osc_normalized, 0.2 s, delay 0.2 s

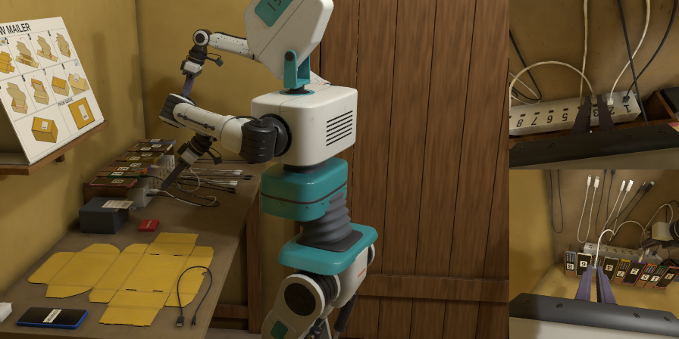R 680 -207 290, 31 16 -94, -45 90 0, 11. L 588 8 49, 59 29 -75, -44 90 0, 15. Base. Camera -717 1406 703, 53 -79 -31, -84 -55 -2

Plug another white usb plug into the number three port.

[0.000, 0.000, 0.000, 0.000, 0.000, 0.000, 1.00, 0.041, 0.015, 0.004, 0.000, 0.000, 0.000, 1.00, 0.000, 0.000, 0.000]
